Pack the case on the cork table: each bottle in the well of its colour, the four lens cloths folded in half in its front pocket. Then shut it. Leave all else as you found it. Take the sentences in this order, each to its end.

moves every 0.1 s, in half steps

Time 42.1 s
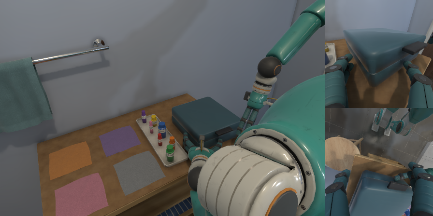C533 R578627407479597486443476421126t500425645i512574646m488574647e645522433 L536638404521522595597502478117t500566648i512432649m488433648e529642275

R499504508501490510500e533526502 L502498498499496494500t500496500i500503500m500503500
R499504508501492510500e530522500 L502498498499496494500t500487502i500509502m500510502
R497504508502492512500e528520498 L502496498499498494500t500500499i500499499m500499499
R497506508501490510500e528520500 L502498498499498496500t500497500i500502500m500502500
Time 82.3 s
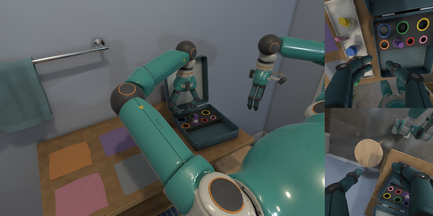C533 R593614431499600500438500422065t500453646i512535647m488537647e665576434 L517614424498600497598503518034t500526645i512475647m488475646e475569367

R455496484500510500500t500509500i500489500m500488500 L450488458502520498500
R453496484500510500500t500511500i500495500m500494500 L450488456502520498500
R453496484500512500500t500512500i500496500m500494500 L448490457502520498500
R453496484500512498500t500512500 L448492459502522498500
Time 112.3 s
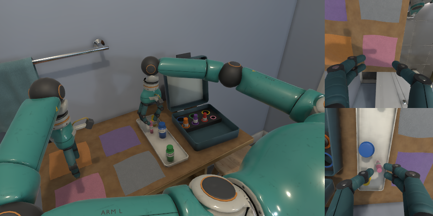C533 R485628429493600496417491445022t500480645i512519647m488519647e563581428 L433612355500600499547499411060t500539645i512462647m488462646e446573285

R498516500
R500512500
R502510500
hold
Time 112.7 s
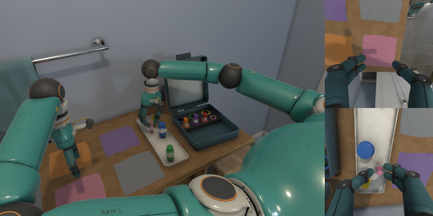C533 R485631429492600496417491445022t500480645i512519647m488519647e563582428 L433612355500600499547499411060t500539645i512462647m488462646e446573285

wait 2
R500500500
R502502502t500504500i500496500m500495500
Rt500505500i500495500m500494500
R502502500t500505500i500495500
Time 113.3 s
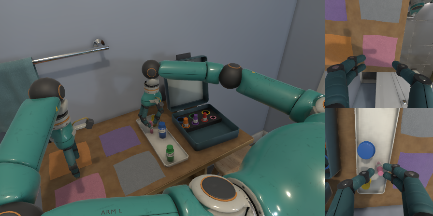C533 R485631429492600496417491445016t500483645i512516647m488516647e564583429 L433612355500600499547499411060t500539645i512462647m488462646e446573285

Rt500505500i500495500m500494500
Rt500505500i500495500m500494500
Rt500505500i500495500m500494500
Rt500505500i500495500m500494500
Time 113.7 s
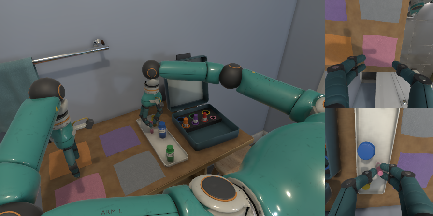C533 R486631429492600496417491445004t500488646i512510647m488510647e564583429 L433612355500600499547499411060t500539645i512462647m488462646e446573285

Rt500500499i500495500m500499499
Rt500502499i500499499m500497498
Rt500505498i500497498m500495498
Rt500509497i500495498m500493498
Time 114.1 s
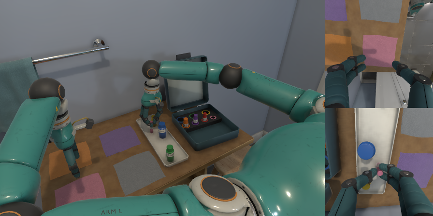C533 R486631429492600496417491445002t500489646i512508647m488508647e564583429 L433612355500600499547499411060t500539645i512462647m488462646e446573285

Rt500507497i500496498m500494498
hold
hold
R500488500
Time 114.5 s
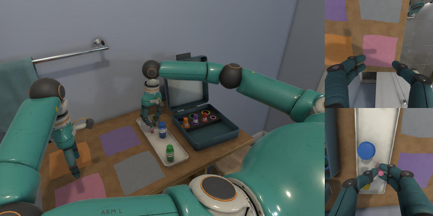C533 R486631429492600496417491445000t500490645i512508646m488507647e564583429 L433612355500600499547499411060t500539645i512462647m488462646e446573285

R500474500
R500460500
R500452500
R500446500
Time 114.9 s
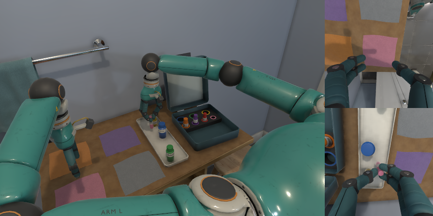C533 R486623429492600496417491445000t500490645i512508646m488507647e563579427 L433612355500600499547499411060t500539645i512462647m488462646e446573285

R504446501
R517452504e512468502
R529464508500502498500
R544474512500504498500
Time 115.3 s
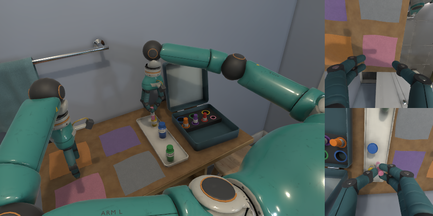C533 R489613430493600496417492445000t500490645i512508646m488507647e566573428 L433612355500600499547499411060t500539645i512462647m488462646e446574285

R552480513500504500500
R554484513500504500500
R554486513498504500500
R556492512498504498500
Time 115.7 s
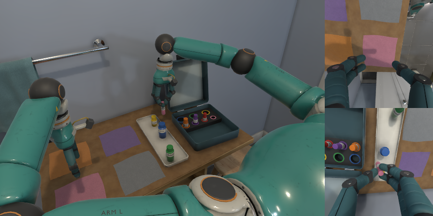C533 R501609433492600496415491448000t500490645i512508646m488507647e577572436 L433612355500600499547499411060t500539645i512462647m488462646e446574285

R557496514500506498500
R557498514500506500500e556496529
R557500514500504500500e558498526
R557502514500504498500e556500523
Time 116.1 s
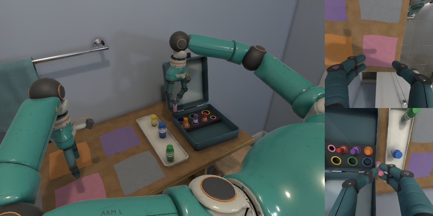C533 R513608436492600497413491451000t500490645i512508646m488507647e590571442 L433612355500600499547499411060t500539645i512462647m488462646e446574285

R557502514498506498500
R556500512
R557502514500504500500
R557502514500506500500
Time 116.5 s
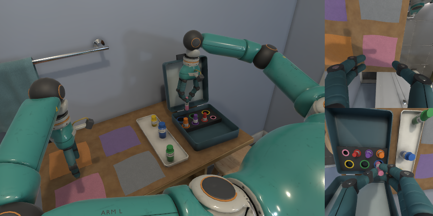C533 R526609439492600497412491454000t500490645i512508646m488507647e602572446 L433612355500600499547499411060t500539645i512462647m488462646e446573285

R557502514
R557502514500504498500
R557502514500506498500
R556506512
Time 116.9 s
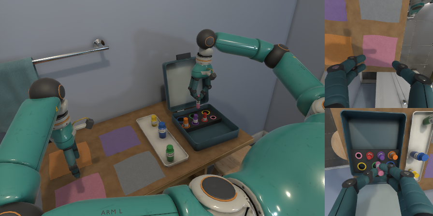C533 R539609442492600497410492458000t500490645i512508646m488507647e614573448 L433612355500600499547499411060t500539645i512462647m488462646e446573285

R554512513500504500500e559502502
R552516513500504500500e559504500
R552520513e556506498
R546526512498502500500
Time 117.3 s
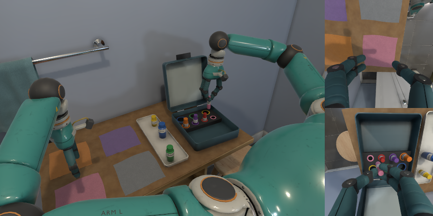C533 R551613444492600497409492460000t500490645i512508646m488507647e627575448 L433612355500600499547499411060t500539645i512462647m488462646e446574285

R538532509
R523538505500502498500
R508540501
R502534500
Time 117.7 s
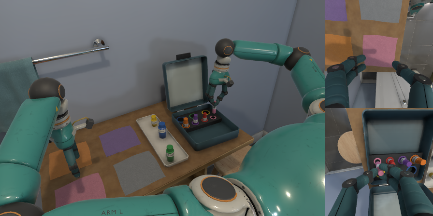C533 R556621445493600497408492461000t500490645i512508646m488507647e634578448 L433612355500600499547499412060t500539645i512462647m488462646e446574285

R500524500
R500512500
hold
hold
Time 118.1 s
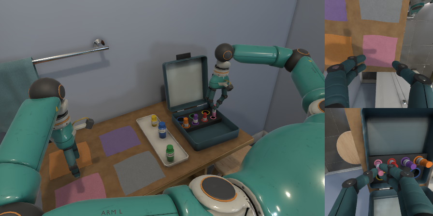C533 R556624445493600497408492461000t500490645i512508646m488507647e634579448 L433612355500600499547499411060t500539645i512462647m488462646e446574285

hold
R500500502498500502500
R499502504497500505500
R501504504497500505500
R501504504497500505500
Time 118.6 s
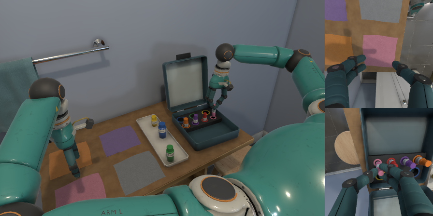C533 R556624446490599495408489462000t500490645i512508646m488507647e635580448 L433612355500600499547499411060t500539645i512462647m488462646e446574285

R501504504
R500506502
R500508500
R500510500
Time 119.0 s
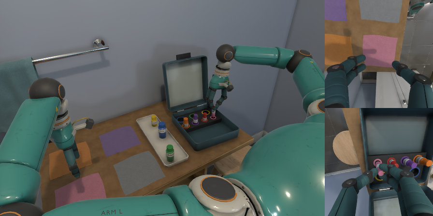C533 R556626447489599494409488462000t500490645i512508646m488507647e636580448 L433612355500600499547499411060t500539645i512462647m488462646e446574285

R500510500
R500508500
R500506500
R500508500
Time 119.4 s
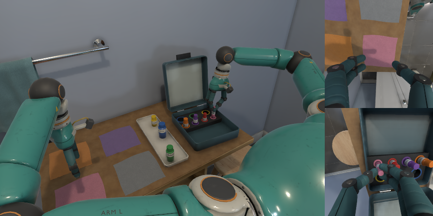C533 R556628447489599494409488462000t500490645i512508646m488507647e636581448 L433612355500600499547499411060t500539645i512462647m488462646e446574285

R500510500
R500510500
R500510500
R500510500
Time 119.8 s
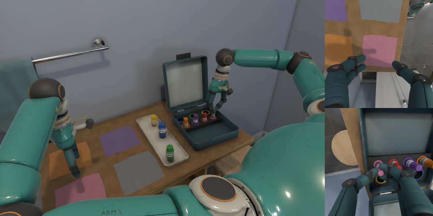C533 R556630447489599494409488462000t500490645i512508646m488507647e636582448 L433612355500600499547499411060t500539645i512462647m488462646e446574285

R500508500
R500508500
R500508500
R500506500
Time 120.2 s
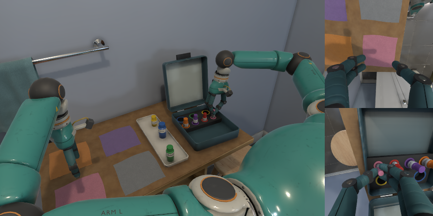C533 R556631447489599494409488462000t500490645i512508646m488507647e637583448 L433612355500600499547499411060t500539645i512462647m488462646e446574285

R500500500
Rt500507497i500495498m500494497
hold
hold
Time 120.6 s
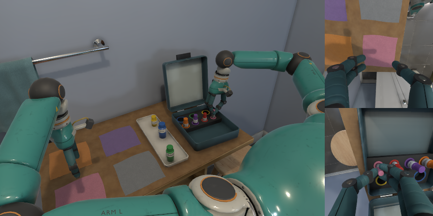C533 R556631447489599494409488462000t500491645i512508646m488507646e637583448 L433612355500600499547499411060t500539645i512462647m488462646e446574285

Rm500495498
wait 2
Rt500505498i500496498m500496498
Rt500499499i500501499m500502499
Rt500494500i500506500m500508500
Rt500492501i500507501m500509501
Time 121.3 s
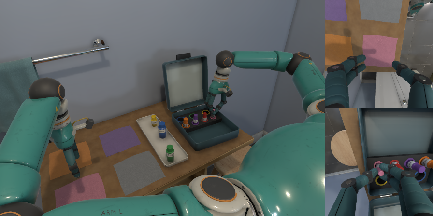C533 R556631447489599494408488462004t500489644i512510646m488509646e637583448 L433612355500600499547499411060t500539645i512462647m488462646e446574285

Ri500507501m500509501
Ri500506501m500507501
Rt500499500i500503500m500503500
Ri500501500m500500499
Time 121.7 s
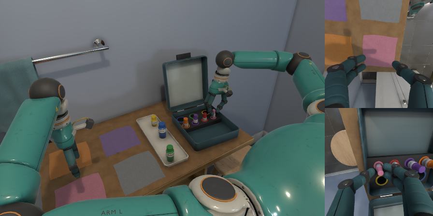C533 R556631447489599494409488462018t500483646i512518647m488518647e637583448 L433612355500600499547499411060t500539645i512462647m488462646e446574285

Ri500499500m500499500
Rm500499500
hold
hold
R500488500
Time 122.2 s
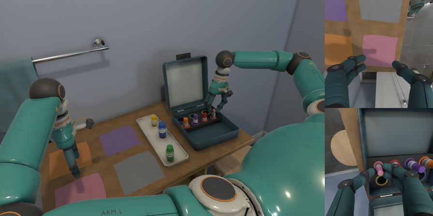C533 R556631446489599494408488462017t500483645i512517647m488517647e637583448 L433612355500600499547499411060t500539645i512462647m488462646e446574285

R500476500
R500464500
R496458499t500496500i500504500m500504500
R482464499t500491500i500508500m500508500
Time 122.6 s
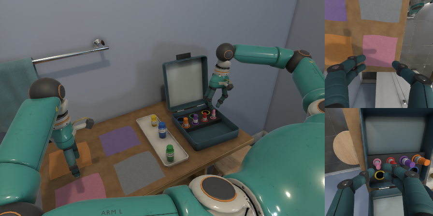C533 R555623446489599494409487462021t500481645i512519647m488519647e636580448 L433612355500600499547499411060t500539645i512462647m488462646e446574285

R465476497500500498500t500492500
R453486496501502496500
R445492496
R443496496502502498500
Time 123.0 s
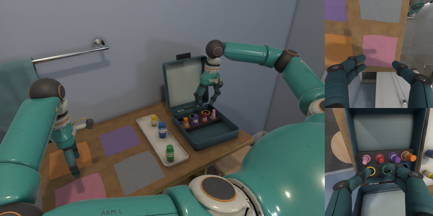C533 R545620446491599495408490462033t500474645i512525647m488525647e624580450 L433612355500600499547499411060t500539645i512462647m488462646e446574285

R443496496502502498500
R443496496502502498500e443490496
R443496496502502498500
R445494496502502498500
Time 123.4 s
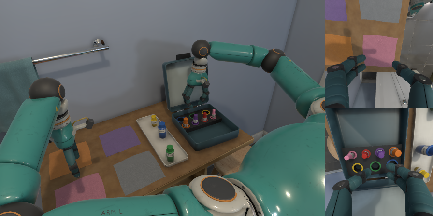C533 R532619445493600496407492464034t500474645i512525647m488525647e611578449 L433612355500600499547499411060t500539645i512462647m488462646e446574285

R445496496
R443496494504502497500
R443498496
R445502496
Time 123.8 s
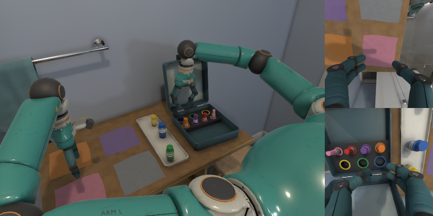C533 R520619444495600497407494465034t500474645i512525647m488525647e597578446 L433612355500600499547499411060t500539645i512462647m488462646e446574285

R445506496502502498500
R443506496
R443506496502502498500
R445506496
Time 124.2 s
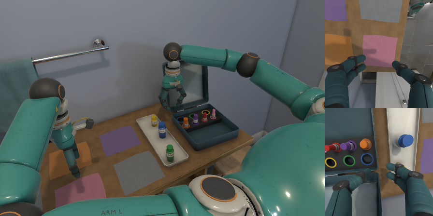C533 R507620443497600498406497466034t500474645i512525647m488525647e583578441 L433612355500600499547499411060t500539645i512462647m488462646e446574285

R445506496504502499500
R443506496504502497500
R445506496
R449506497502500500500
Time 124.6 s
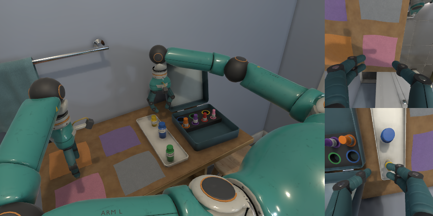C533 R495622442499600499406499467034t500474645i512525647m488525647e570578432 L433612355500600499547499411060t500539645i512462647m488462646e446574285

R455504498502502500500
R465502497502502498500
R475502497
R488502500
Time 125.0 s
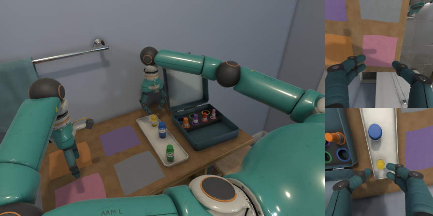C533 R488622442500600499405500468034t500474645i512525647m488525647e559578423 L433612355500600499547499411060t500539645i512462647m488462646e446574285

hold
hold
hold
R498504500
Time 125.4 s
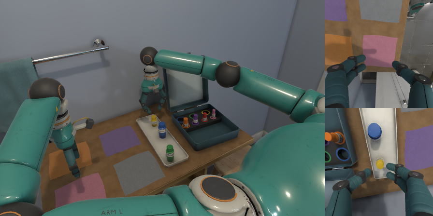C533 R488622442500600500405500468034t500474645i512525647m488525647e559578422 L433612355500600499547499411060t500539645i512462647m488462646e446574285

R500510500
R500518500
R500522500
R500522498
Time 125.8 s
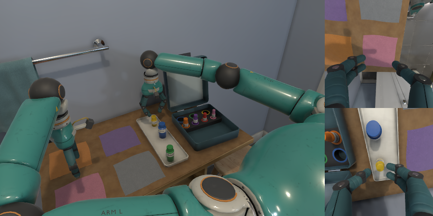C533 R488626442500600499405500468034t500474645i512525647m488525647e559580423 L433612355500600499547499411060t500539645i512462647m488462646e446574285

R498522500
R498524500502500502500e507506509
R500524500
R500522502500500500500
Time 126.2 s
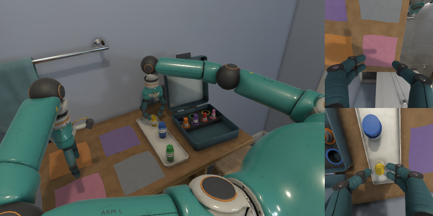C533 R488631442500600501405500468034t500474645i512525647m488525647e561582425 L433612355500600499547499412060t500539645i512462647m488462646e446573285

R500520500
R500514498
R500510500
hold
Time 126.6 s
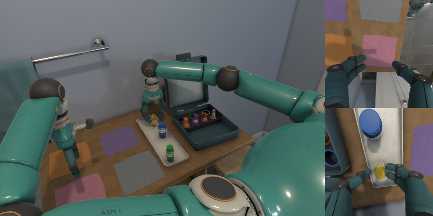C533 R488634442500600500405500468034t500474645i512525647m488525647e561584425 L433612355500600499547499411060t500539645i512462647m488462646e446573285

hold
hold
Rt500505500i500494500m500495500
R500500502
Rt500505500i500494500m500495500
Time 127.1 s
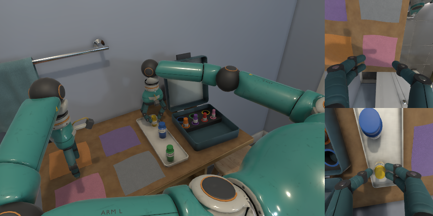C533 R488634442500600500405500468025t500478645i512520647m488521647e561584425 L433612355500600499547499411060t500539645i512462647m488462646e446573285

Rt500505500i500494500m500495500
Rt500505500i500494500m500495500
Rt500505500i500494500m500495500
Rt500505500i500494500m500495500
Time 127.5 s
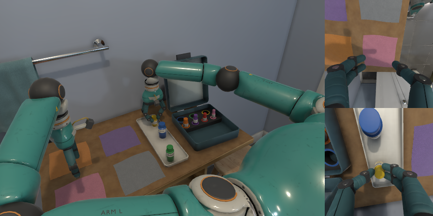C533 R488634442500600500405500468014t500483646i512514647m488516647e561584425 L433612355500600499547499411060t500539645i512462647m488462646e446573285

Rt500501500i500499500m500499500
Rt500505498i500496498m500496498
Rt500510496i500492497m500492497
Rt500513494i500490495m500490496
Ri500490496
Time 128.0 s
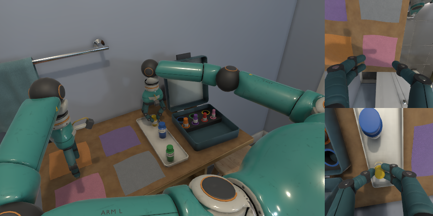C533 R488634442500600500405500468012t500485645i512513647m488515647e561584425 L433612355500600499547499411060t500539645i512462647m488462646e446573285

Rt500512495i500489496m500489496
hold
R500498500
R500490500
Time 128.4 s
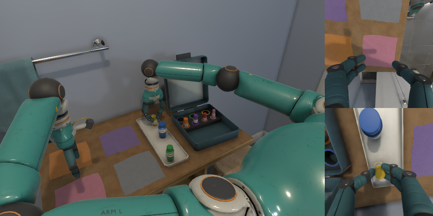C533 R488634442500600500405500468012t500485645i512513647m488515647e561584425 L433612355500600499547499411060t500539645i512462647m488462646e446573285

R500478500
R502464500
R506456497
R518456496
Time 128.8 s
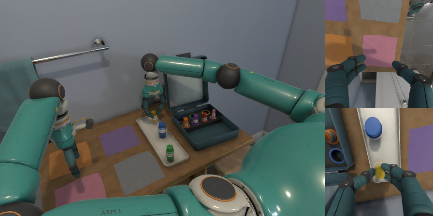C533 R489627442500600500405500468012t500485645i512513647m488515647e561580425 L433612355500600499547499411060t500539645i512462647m488462646e446573285

R531464492500498500500
R541470488
R544474486e548480538 Le500500502
R549478487500498498500
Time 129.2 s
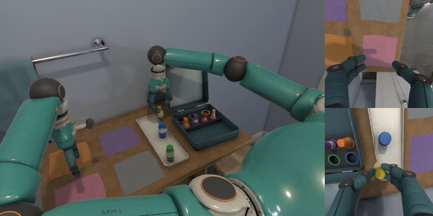C533 R497620439499600501406500467012t500485645i512513647m488515647e570576432 L433612355500600499547499411060t500539645i512462647m488462646e446573285

R549480491
R550486499498498500500
R552492509498498500500
R553496515498498498500
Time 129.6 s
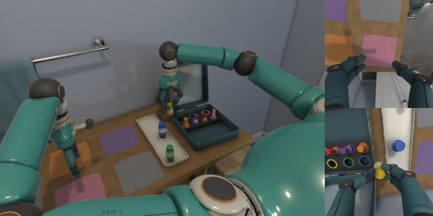C533 R508617439499600501406500466012t500485645i512513647m488515647e581575439 L433612355500600499547499412060t500539645i512462647m488462646e446573285

R553498517
R553500517500498500500
R553500519500498500500
R553500521e553500519
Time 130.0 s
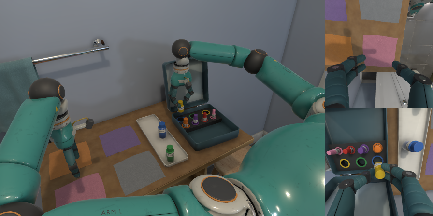C533 R520617443499600501407500464012t500485645i512513647m488515647e593576445 L433612355500600499547499411060t500539645i512462647m488462646e446573285

R551502521500498498500e549498515
R551506521e548498514
R549508521500498500500
R550510523498498500500
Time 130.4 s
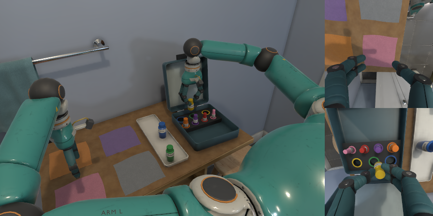C533 R531618447500600501407500463012t500485645i512513647m488515647e604576448 L433612355500600499547499411060t500539645i512462647m488462646e446574285

R550508525
R550508525
R550508523500498498500
R545510522
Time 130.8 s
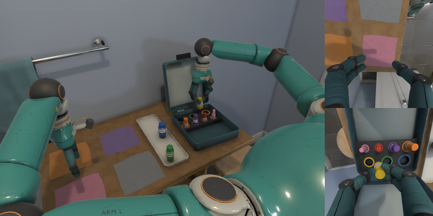C533 R542619453500600500408500462012t500485645i512513647m488515647e615578449 L433612355500600499547499411060t500539645i512462647m488462646e446573285

R541514521
R530522514
R517528508
R506528503
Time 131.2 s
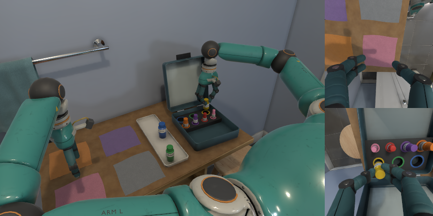C533 R549624456500600500408500462012t500485645i512513647m488515647e622580450 L433612355500600499547499412060t500539645i512462647m488462646e446573285

R502522502
R500512500
hold
hold
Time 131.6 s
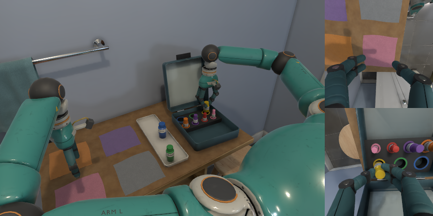C533 R549627456500600500408500462012t500485645i512513647m488515647e623581450 L433612355500600499547499411060t500539645i512462647m488462646e446573285

R500500500498500502500
R500502502497500506500
R503502504497500506500
R503504504495500507500
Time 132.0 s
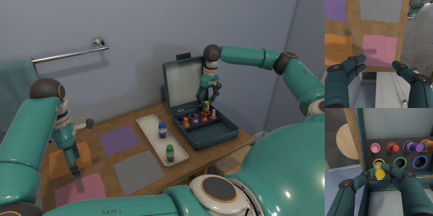C533 R549627456496600498408496462012t500485645i512513647m488515647e624582450 L433612355500600499547499411060t500539645i512462647m488462646e446573285

R502506502
R502506500498500502500
R500506498e504496497
R500506500
